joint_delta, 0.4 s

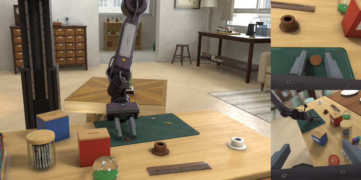R joints -1 70 -30 109 -41 31 -146, 363 -161 298, 9 90 -43, 97 -17 -16, 110. L joints 10 43 -83 61 43 -14 -103, 428 344 19, 82 6 -56, 8 -100 1, 37. Torso joints 931. Base. Camera 1317 220 419, -95 16 -26, 16 99 1

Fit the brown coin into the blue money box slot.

R501499500499499500500500 L500494501490500503502495 B500500500
